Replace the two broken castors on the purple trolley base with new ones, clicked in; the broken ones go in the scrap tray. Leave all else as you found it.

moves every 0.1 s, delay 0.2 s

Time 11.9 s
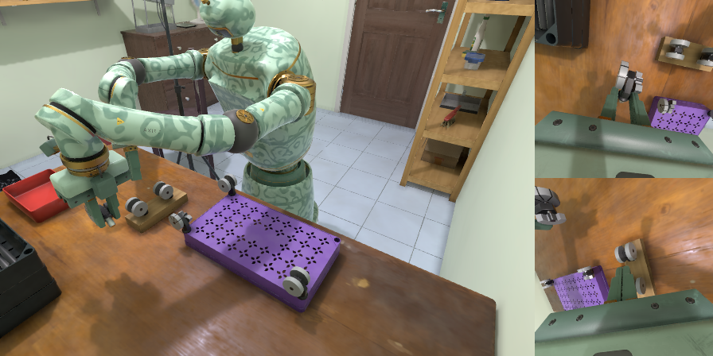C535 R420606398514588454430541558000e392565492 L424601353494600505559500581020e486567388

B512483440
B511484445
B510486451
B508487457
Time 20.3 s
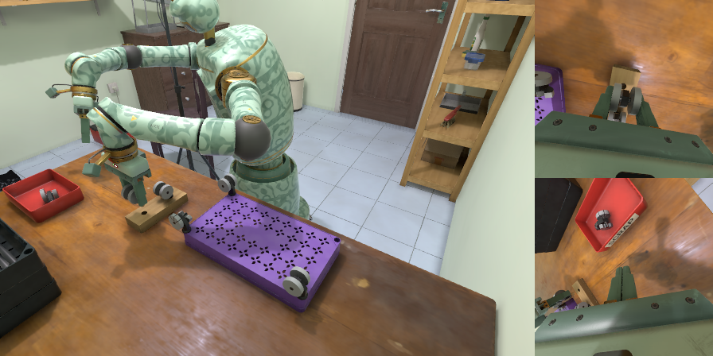C535 R364606447497588452455541579000e371565545 L421618390500600500417500556036e493571387

L496483524500507499500
L497495518500505499500
hold
hold
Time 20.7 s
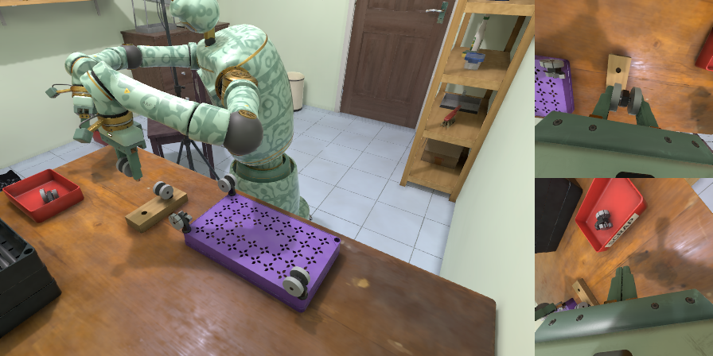C535 R364606447497588452455541579000e371565545 L420601397500600500422500562036e488568387

L501499500
hold
B500501506
B501503516
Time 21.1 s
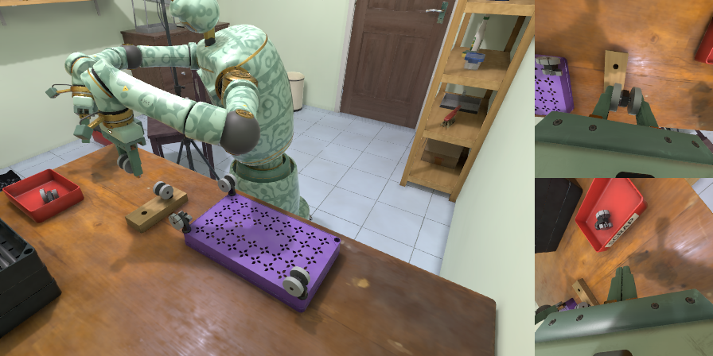C535 R364606447497588452455541579000e371565545 L419601398500600500423500564036e487567386

B502505529
B503507540
B503508550
B504510560
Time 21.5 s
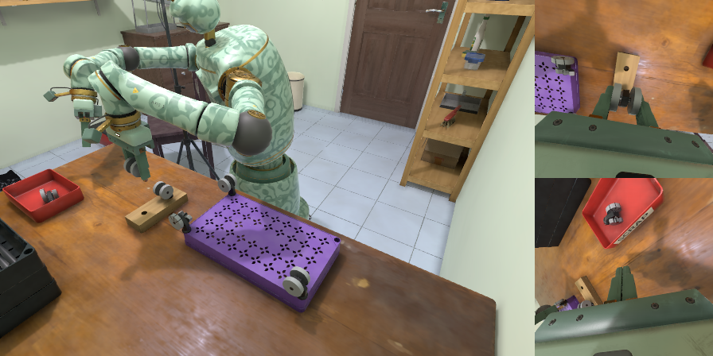C535 R369606438500588452451542576000e371565539 L427601393500600500419500559036e494567385

B504511568
B504512574
B504513578
B505514581
